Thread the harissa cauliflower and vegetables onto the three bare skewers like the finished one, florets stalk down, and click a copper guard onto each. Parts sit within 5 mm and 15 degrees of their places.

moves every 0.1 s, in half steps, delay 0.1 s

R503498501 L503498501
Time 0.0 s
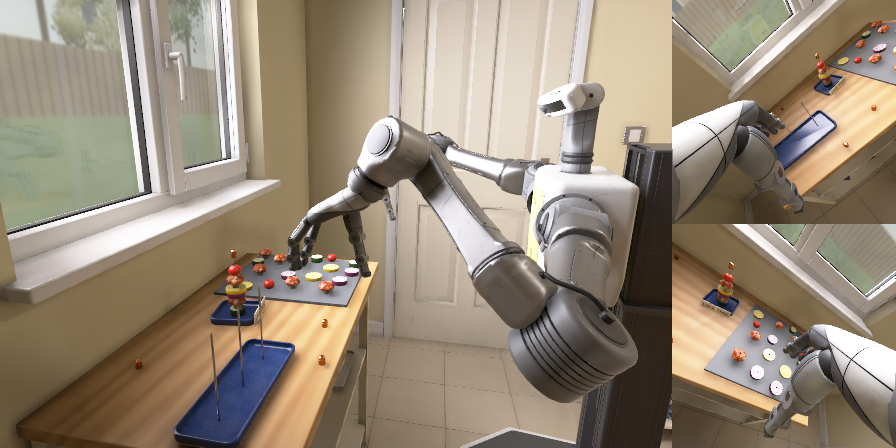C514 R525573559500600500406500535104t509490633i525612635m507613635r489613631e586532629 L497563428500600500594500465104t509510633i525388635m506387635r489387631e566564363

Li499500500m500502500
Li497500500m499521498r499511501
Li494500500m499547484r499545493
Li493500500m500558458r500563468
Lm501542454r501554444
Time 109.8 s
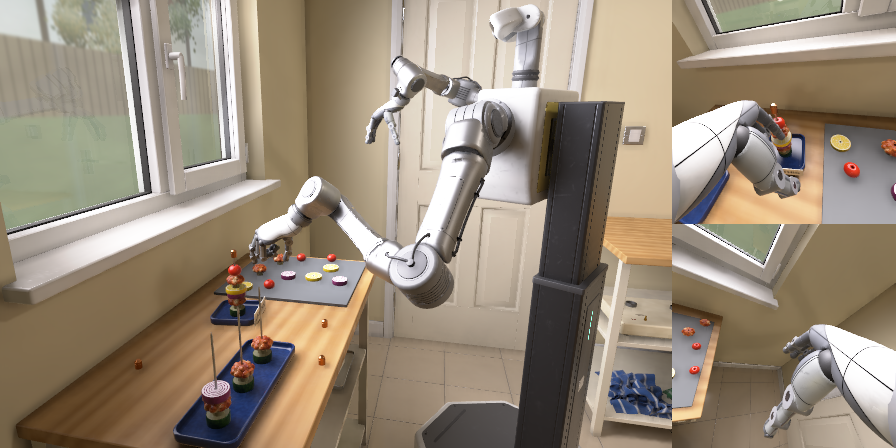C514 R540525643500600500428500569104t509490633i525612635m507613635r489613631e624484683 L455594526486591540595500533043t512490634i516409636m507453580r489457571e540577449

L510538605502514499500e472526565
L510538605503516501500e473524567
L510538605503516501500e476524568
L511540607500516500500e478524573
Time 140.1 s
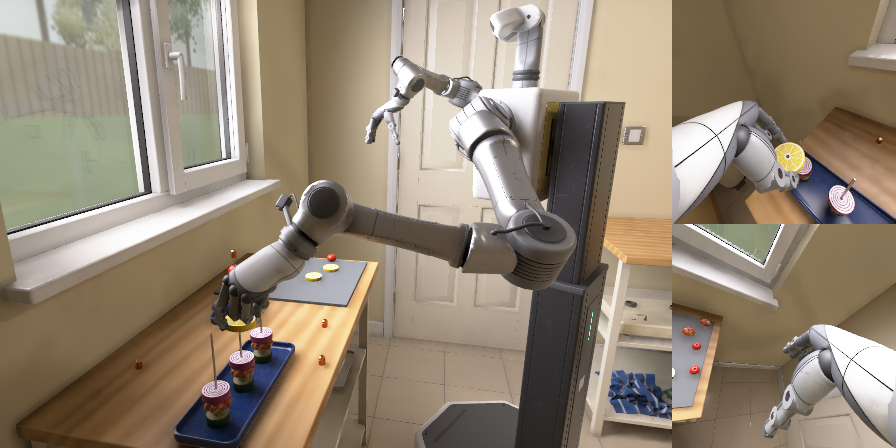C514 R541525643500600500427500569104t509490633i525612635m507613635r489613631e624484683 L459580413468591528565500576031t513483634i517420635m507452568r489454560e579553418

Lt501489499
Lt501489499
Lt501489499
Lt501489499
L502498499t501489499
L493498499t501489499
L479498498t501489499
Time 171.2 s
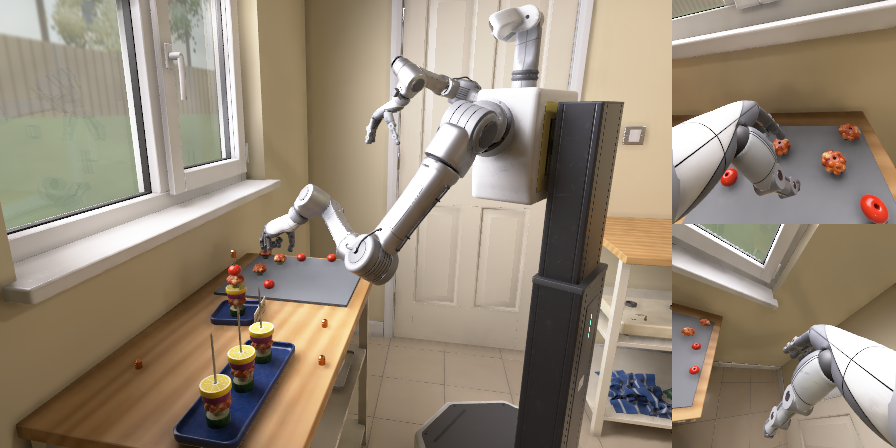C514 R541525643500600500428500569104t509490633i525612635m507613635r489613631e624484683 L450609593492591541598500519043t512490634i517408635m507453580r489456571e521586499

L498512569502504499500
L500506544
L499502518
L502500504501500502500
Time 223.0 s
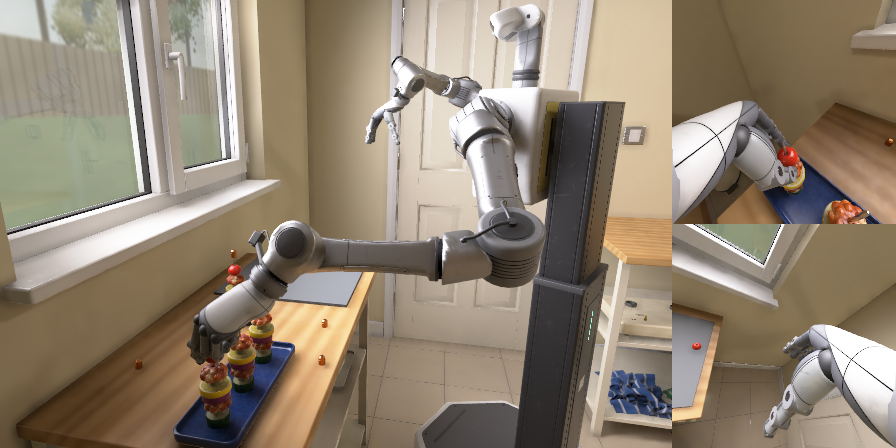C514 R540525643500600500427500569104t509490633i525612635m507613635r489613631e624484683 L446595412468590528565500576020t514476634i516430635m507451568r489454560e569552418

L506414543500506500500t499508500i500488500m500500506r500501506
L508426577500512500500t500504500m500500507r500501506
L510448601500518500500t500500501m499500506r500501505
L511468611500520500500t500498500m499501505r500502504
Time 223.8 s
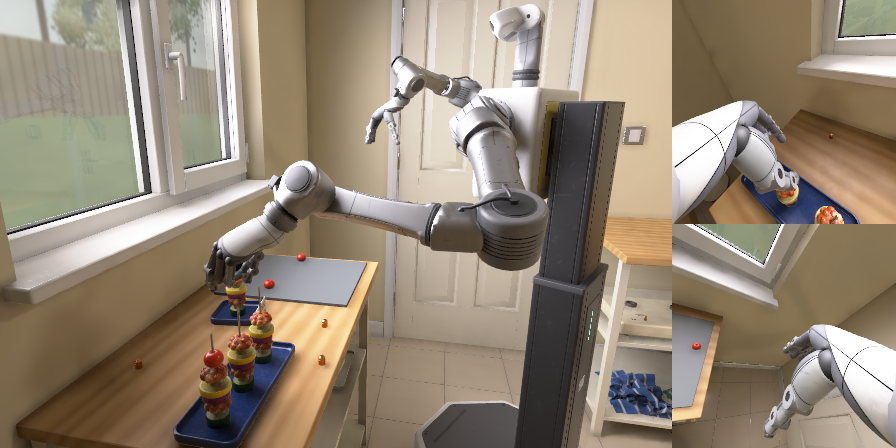C514 R540525643500600500428500569104t509490633i525612635m507613635r489613631e624484683 L449576444473591532577500564033t513483634i516415636m506453580r489457571e567544415

L511514618500514500500
L513518617502514499500
L513520617502514499500
L514522614502512499500e451528528
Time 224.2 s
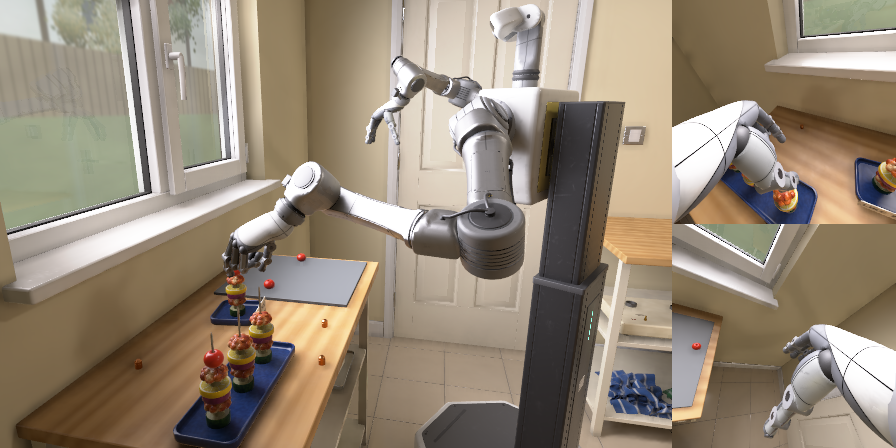C514 R540525643500600500428500569104t509490633i525612635m507613635r489613631e624484683 L452579468476591535583501556033t513483634i516415636m506453580r489457571e561550419

L512522615502512499500e448528530
L512524615500512500500e446532535
L512524615500512500500e445534542
L514524614502514499500e444534547
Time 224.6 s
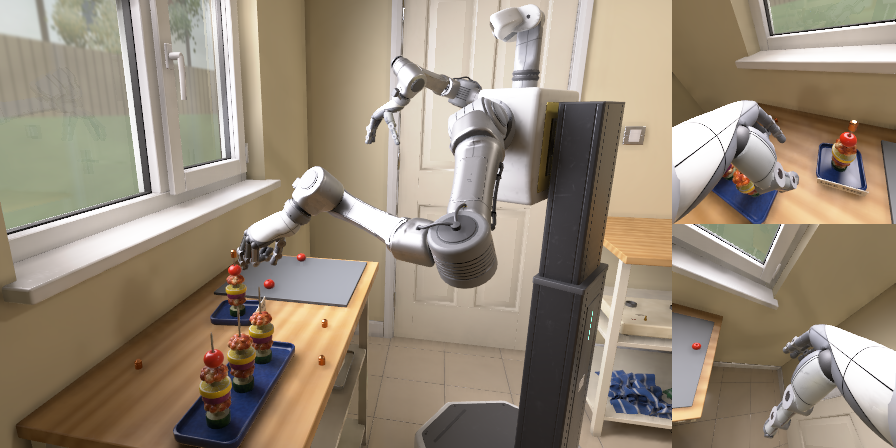C514 R541525643500600500428500569104t509490633i525612635m507613635r489613631e624484683 L454584491479591536587500549033t513483634i516415636m506453580r489457571e551556425

L512526615502514499500e446536551
L512526615500514500500e445540558
L512524615500514500500e446540561
L513526612502516499500e451540566
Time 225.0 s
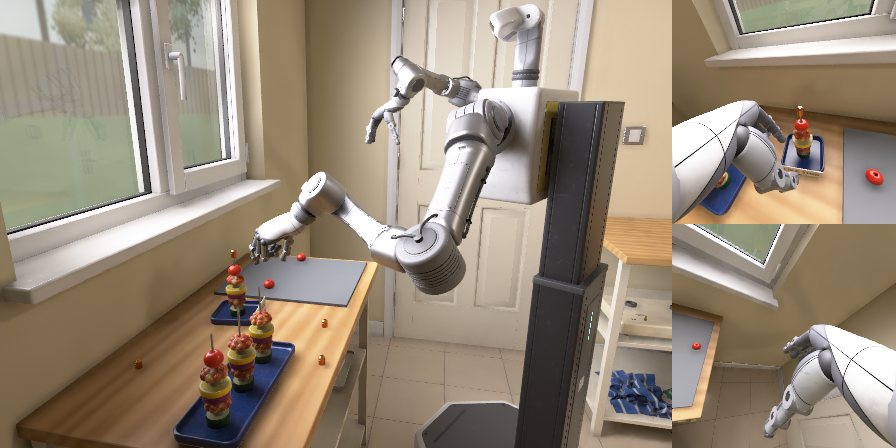C514 R541525643500600500428500569104t509490633i525612635m507613635r489613631e624484683 L457590515482591538591500541033t513483634i516415636m506453580r489457571e540563435

L513526612502516499500e454540569
L514524614502516499500e455538575
L512524615502514499500e459538580
L511524613500514500500e463536583
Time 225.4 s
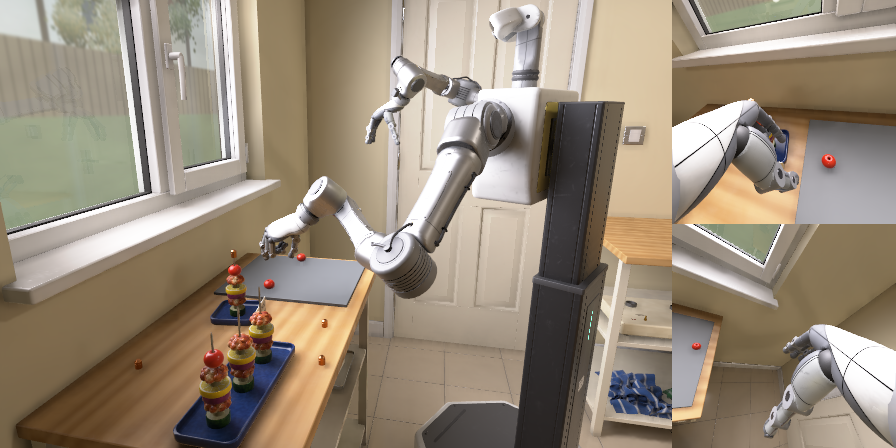C514 R541525643500600500428500569104t509490633i525612635m507613635r489613631e624484683 L459596538487591540595500531033t513483634i516415636m506453580r489457571e531572450

L511526613500514500500e466534585
L511524613503516501500e470530586
L514524614503516501500e473526587
L514524614500514500500e475522590
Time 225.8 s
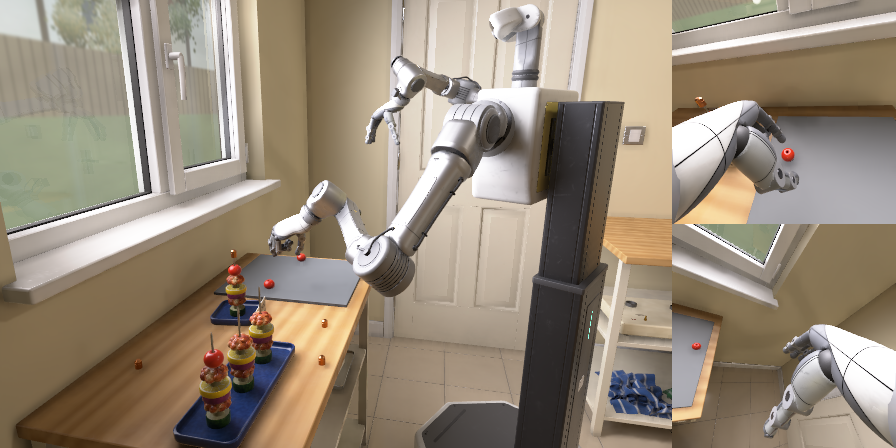C514 R540525643500600500428500569104t509490633i525612635m507613635r489613631e624484683 L461601562491591541598500521033t513483634i516415636m506453580r489457571e524578467

L514526614500514500500e478520593
L511526613502514499500e482516591
L511526613503516501500e484514591
L511524613503514501500e486508592
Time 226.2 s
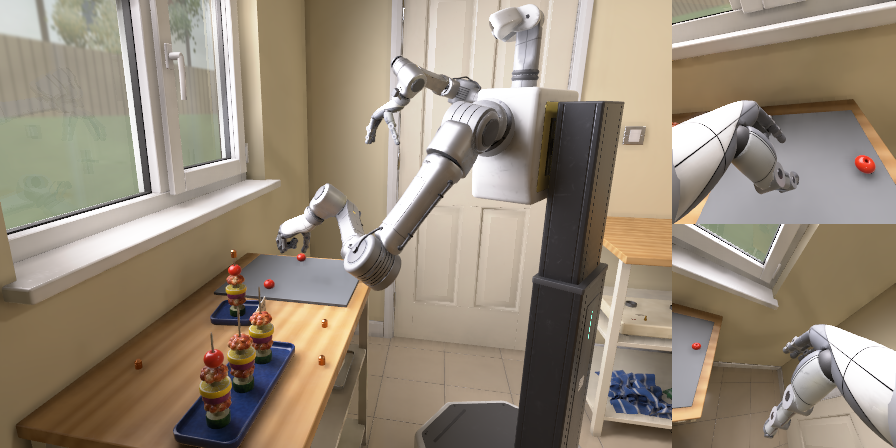C514 R541525643500600500428500569104t509490633i525612635m507613635r489613631e624484683 L464607586495591541599500511033t513483634i516415636m506453580r489457571e520583485

L512522604500514500500
L511520594500512500500
L509514568502508499500
L504508544503504501500
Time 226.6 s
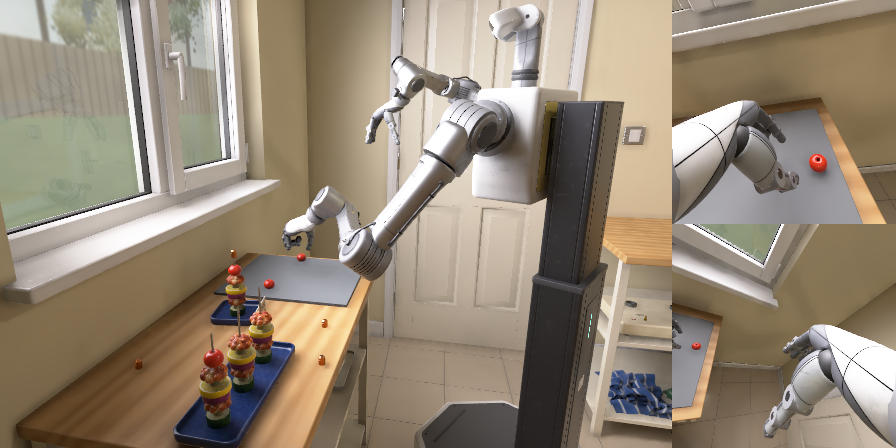C514 R541525643500600500428500569104t509490633i525612635m507613635r489613631e624484683 L466612608500591541600500501033t513483634i516415636m506453580r489457571e518584503

L501502517
L502500504
hold
hold
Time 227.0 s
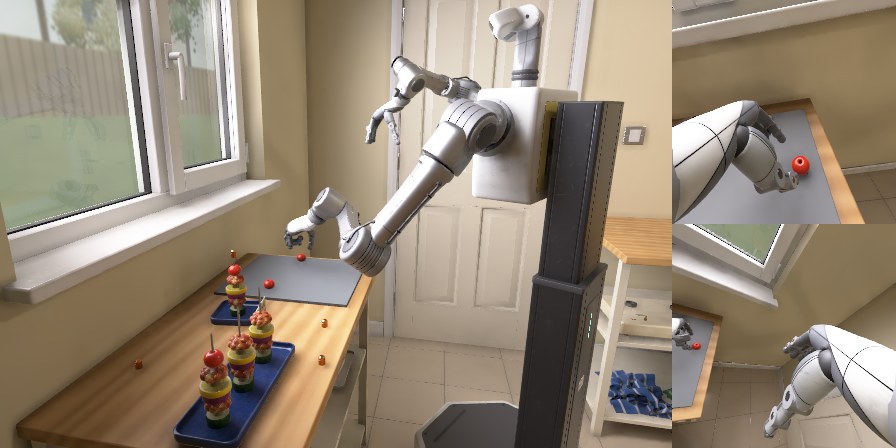C514 R541525643500600500427500569104t509490633i525612635m507613635r489613631e624484683 L467614614500591542600500499033t513483634i516415636m506453580r489457571e518584508

L502498499500502500500
hold
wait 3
L501498497
hold
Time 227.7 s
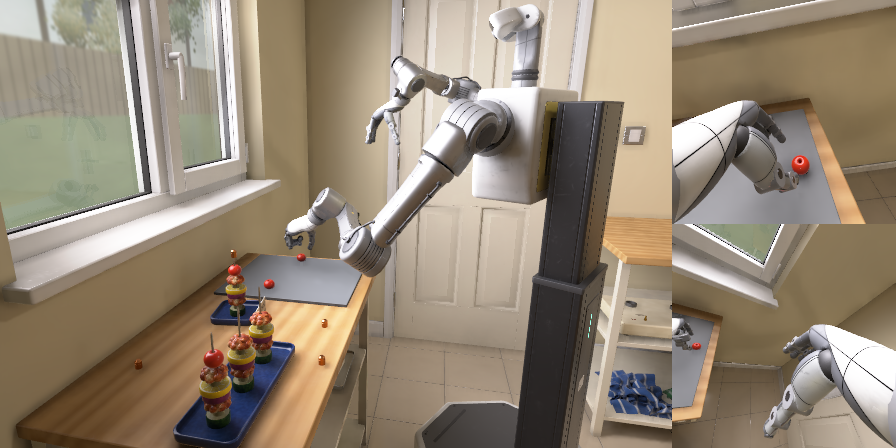C514 R541525643500600500427500569104t509490633i525612635m507613635r489613631e624484683 L467614614500591542600500499033t513483634i516415636m506453580r489457571e518584508

L501498497
hold
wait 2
L502514505t501498500i500504500
L502532514t501496500i500505500
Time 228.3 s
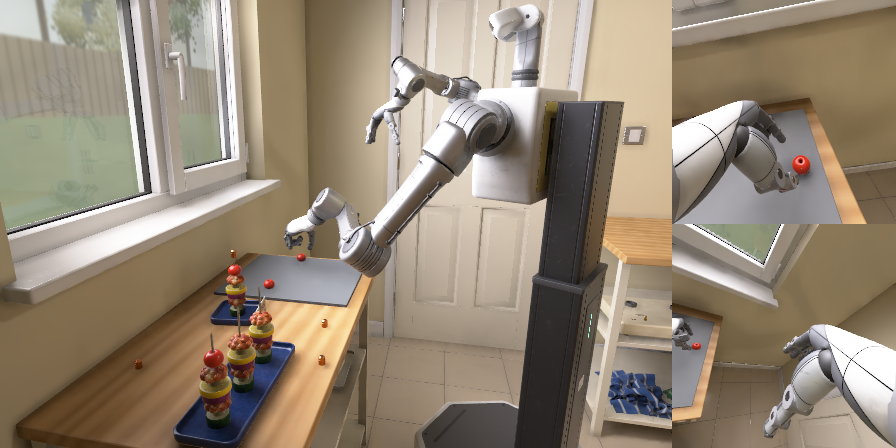C514 R541525643500600500427500569104t509490633i525612635m507613635r489613631e624484683 L467614613500591542600500499033t513483634i516415636m506453580r489457571e518584507

L503544521i500505500
L503542521t501497500i500505500e506504524
L503534516t501497500i500505500
L502524510i500505500
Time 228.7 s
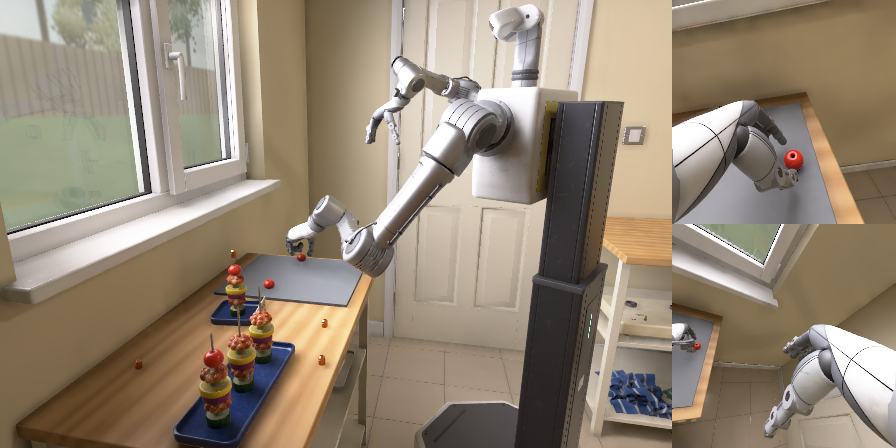C514 R541525643500600500428500569104t509490633i525612635m507613635r489613631e624484683 L467622617501591542600500499026t514479634i517421636m506453580r489457571e520585511

L502510505t501497500i500505500
Lt500497501i499506500
L502498499t501496501i500506500
Lt501496500i500506500
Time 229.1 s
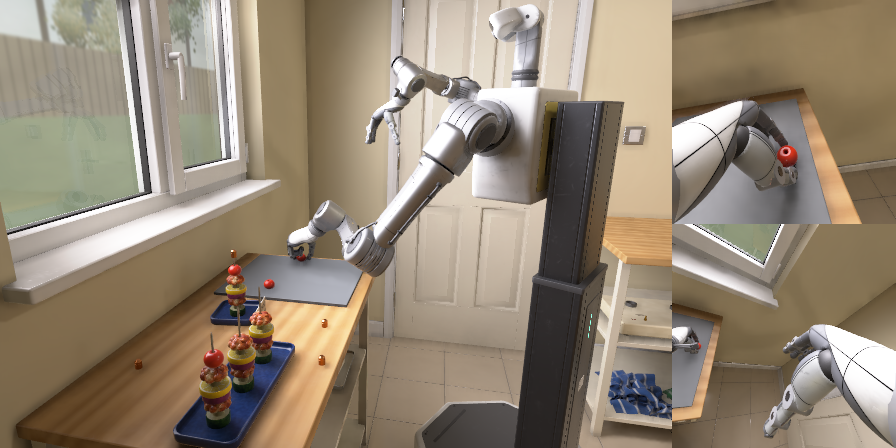C514 R541525643500600500427500569104t509490633i525612635m507613635r489613631e624484683 L467625619501591542600500499020t514476634i517427636m507453580r489457571e520586512

Lt500498499i500502499
Lt500494498i500506498m500500499r500500499
Lt501490498i501510497m500500497r500500497
L502494499t501487498i502512497
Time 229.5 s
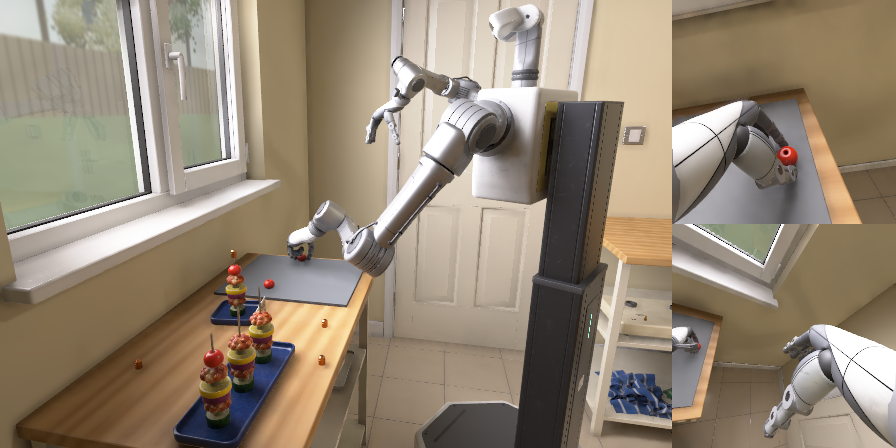C514 R541525643500600500427500569104t509490633i525612635m507613635r489613631e624484683 L467625619500591542600500499017t514474634i516430635m507453580r489457571e521586512

L502484499t501488498m500500496r500500497
L500468496t501488497m500500497r500500497
L501444482500496500500t501489497m500500497r500500497
L501426464500494500500t501489497i501510497m500500497r500500497e480488476
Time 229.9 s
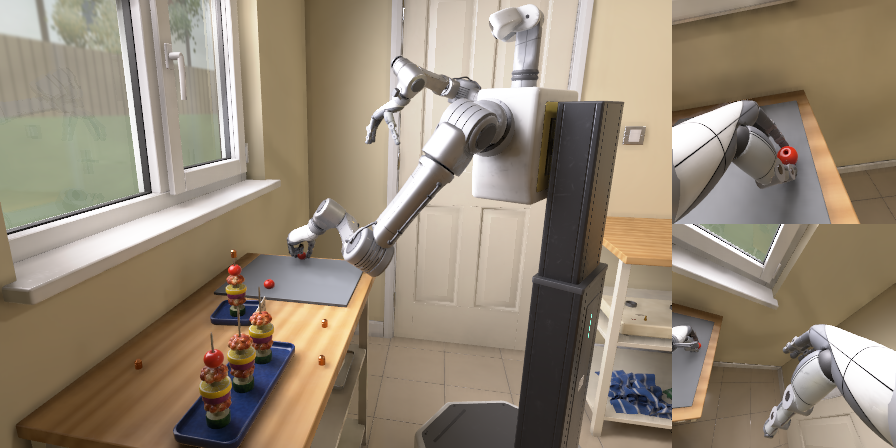C514 R541525643500600500427500569104t509490633i525612635m507613635r489613631e624484683 L467622618500591542600500499015t515473634i517431635m507453576r489457567e520585512

L501428434500492500500t501489498m500500497r500499497
L500438408500490500500t501489498m500500497r500499497
L501450390499490498500t501489498m500500497r500499497
L501456385499488498500t501489497m500500497e503490413
